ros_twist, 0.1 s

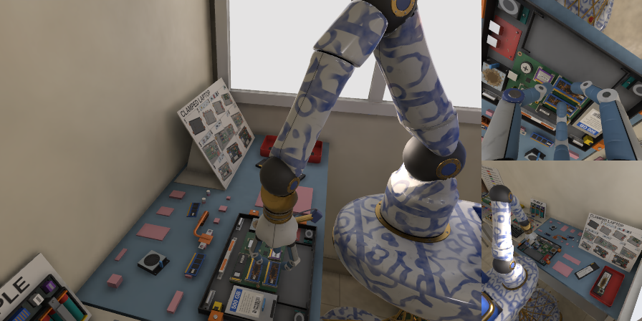R 359 138 849, 0 -14 -99, 1 99 -14, 34, tips 0 -25 147, 22 13 147, -21 12 147. Base. Camera 303 649 1401, 23 -84 -50, -97 -26 0

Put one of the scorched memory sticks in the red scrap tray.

twist: {linear: {x: 0.008, y: 0.008, z: -0.071}, angular: {x: 0.00, y: 0.00, z: 0.00}}
gripper: {position: 0.034}
thumb: {thumb_x: 0.000, thumb_y: 0.000, thumb_z: 0.000}
index: {index_x: 0.000, index_y: 0.000, index_z: 0.000}
middle: {middle_x: 0.000, middle_y: 0.000, middle_z: 0.000}
cmd_vel: {linear: {x: 0.000, y: 0.000}, angular: {z: 0.00}}
